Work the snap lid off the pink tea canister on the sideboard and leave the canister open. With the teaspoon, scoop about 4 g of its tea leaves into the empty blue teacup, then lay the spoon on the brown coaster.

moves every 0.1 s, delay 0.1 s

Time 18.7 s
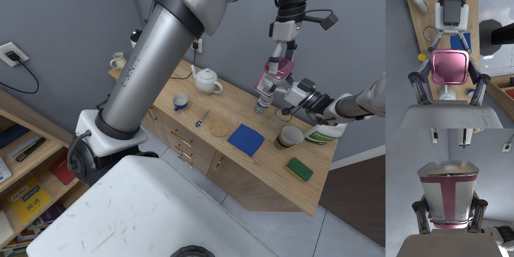C560 R575592358435500576424500435073e581530276 L576579357523593473424499435081e511508316

L500492498498500502500
L499492498
L499491499
L500488499501500498500
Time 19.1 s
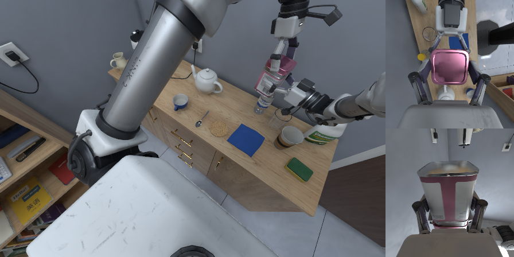C560 R574592358435500576424500435073e580530277 L576577356521593471424497435081e511508316

L500486498502500498500
L499488498502500498500
L499492498
L499496499
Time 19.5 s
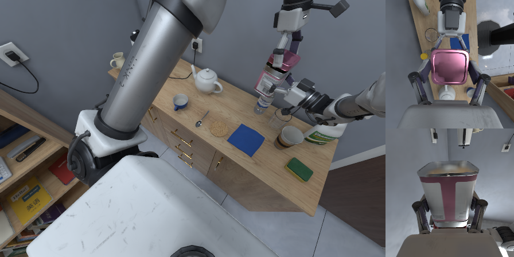C560 R574592358435501576424500435073e580530277 L577572356523593473424499435081e510506315

hold
hold
hold
hold
